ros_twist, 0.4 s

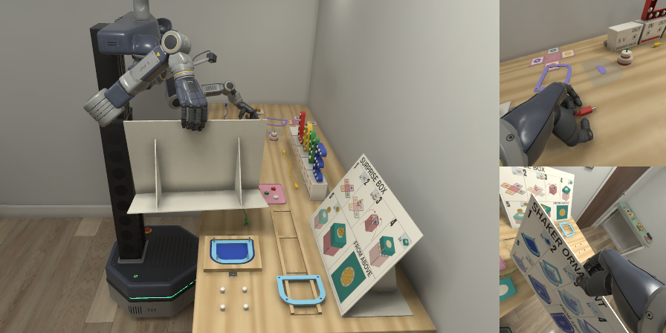R 266 -567 1221, -5 9 -99, 46 -88 -11, 0, tips 18 47 122, 20 59 126, 3 53 124, -11 49 119, -28 54 110. L 496 313 857, -1 -46 -89, -100 2 0, 16, tips 17 -25 106, 17 -69 108, 6 -43 75, -10 -40 66, -21 -39 59. Base. Camera 330 -1648 1667, 8 88 -47, 100 -7 4

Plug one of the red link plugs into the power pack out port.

right_twist: {linear: {x: -0.001, y: 0.000, z: 0.000}, angular: {x: 0.00, y: 0.00, z: 0.00}}
right_gripper: {position: 0.000}
right_thumb: {thumb_x: 0.000, thumb_y: 0.000, thumb_z: 0.000}
right_index: {index_x: 0.000, index_y: 0.000, index_z: 0.000}
right_middle: {middle_x: 0.000, middle_y: 0.000, middle_z: 0.000}
right_ring: {ring_x: 0.000, ring_y: 0.000, ring_z: 0.000}
right_little: {little_x: 0.000, little_y: 0.000, little_z: 0.000}
left_twist: {linear: {x: 0.000, y: 0.000, z: 0.000}, angular: {x: 0.00, y: 0.00, z: 0.00}}
left_gripper: {position: 0.015}
left_thumb: {thumb_x: 0.002, thumb_y: -0.004, thumb_z: 0.002}
left_index: {index_x: 0.000, index_y: 0.002, index_z: 0.000}
left_middle: {middle_x: 0.000, middle_y: 0.000, middle_z: 0.000}
left_ring: {ring_x: 0.000, ring_y: 0.000, ring_z: 0.000}
left_little: {little_x: 0.000, little_y: 0.000, little_z: 0.000}
cmd_vel: {linear: {x: 0.000, y: 0.000}, angular: {z: 0.000}}
